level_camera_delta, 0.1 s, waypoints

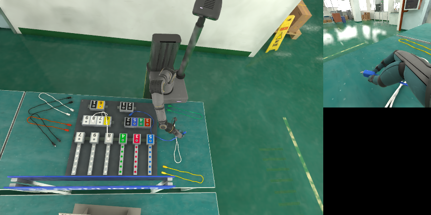R 374 1328 486, 63 68 36, 49 0 -87, 1, tips 13 30 105, 13 50 106, 6 36 58. Base. Camera 1366, 13 88 46, 99 -15 0

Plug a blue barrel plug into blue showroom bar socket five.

R475396522500500500499t501516495i503484494m500500496 B500500500
